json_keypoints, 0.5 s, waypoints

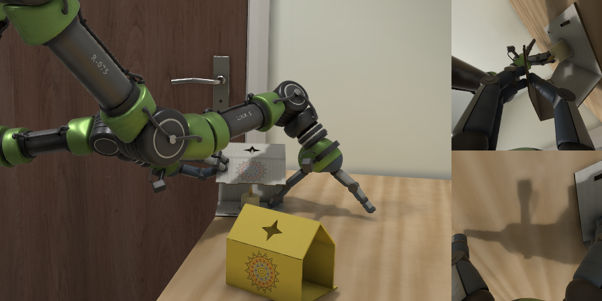R 678 -10 5, 5 -4 -100, -78 62 -6, 126, tips 0 -102 128, 12 103 128, -12 103 128. L 480 58 97, 91 -41 -8, 22 64 -74, 0, tips 0 8 144, 12 -8 147, -12 -3 145. Base. Camera 50 -1377 465, 29 93 -22, 96 -29 2
{"right": {"points": [672.1, -5.3, 124.4, 735.3, -55.2, 9.3, 621.3, 35.6, -0.1], "thumb": [0.0, -101.5, 127.8], "index": [11.5, 103.0, 128.0], "middle": [-11.5, 102.7, 128.2]}, "left": {"points": [371.0, 107.8, 106.3, 482.1, 64.6, 89.2, 477.6, 51.8, 103.9], "thumb": [0.0, 8.4, 144.3], "index": [11.5, -7.5, 146.6], "middle": [-11.5, -3.4, 145.4]}, "base": [0.0, 0.0, 0.000]}

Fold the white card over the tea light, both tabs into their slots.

{"right": {"points": [669.8, -3.9, 120.3, 734.7, -56.0, 7.1, 621.2, 35.1, -5.6], "thumb": [0.0, -102.8, 126.6], "index": [11.5, 101.0, 129.0], "middle": [-11.5, 100.8, 129.4]}, "left": {"points": [359.3, 74.2, 79.4, 474.5, 41.5, 66.9, 467.6, 22.8, 68.4], "thumb": [0.0, -17.1, 129.2], "index": [11.5, 18.0, 132.5], "middle": [-11.5, 15.0, 134.8]}, "base": [0.1, 0.0, 0.000]}
